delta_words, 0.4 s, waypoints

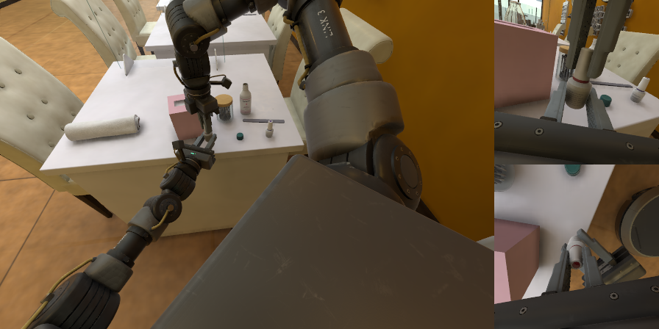R -134 418 497, 0 100 0, 65 0 -76, 18. L -133 464 499, 30 0 95, 95 0 -30, 28. Camera 527, 0 78 63, 100 0 0

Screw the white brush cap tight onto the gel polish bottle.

R right 0 cw 47 close 18 L right 0 tipaway 0 close 28
